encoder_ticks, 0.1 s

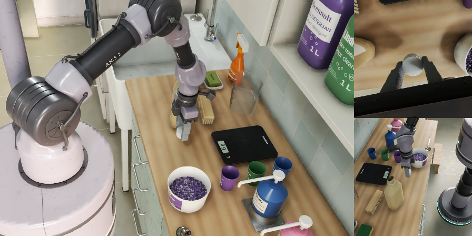R joints -32 63 90 -8 31 -160, 449 261 108, -1 0 -100, 6 -100 0, 42. Torso joints 392. Camera 88 -650 1090, 25 68 -68, 96 -27 8
1686,2767,3076,1959,2405,229,42,392

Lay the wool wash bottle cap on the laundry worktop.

1687,2849,3031,1976,2354,237,32,392
